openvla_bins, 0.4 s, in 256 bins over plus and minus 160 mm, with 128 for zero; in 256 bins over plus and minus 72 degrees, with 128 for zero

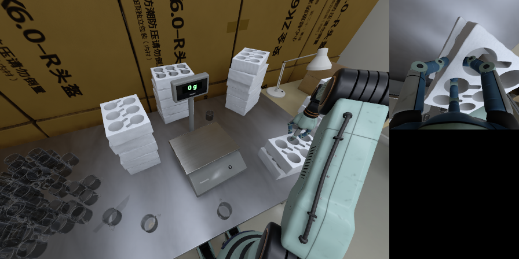R 524 35 764, -1 70 72, 32 68 -66, 26, tips 0 -20 147, 18 11 147, -19 11 147. Base. Head -22 47. Camera 1505, 0 -68 -73

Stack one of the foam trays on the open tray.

125 133 148 128 128 128 20 128 128 128 129 128 127 128 128 128 128 128 128 128 128
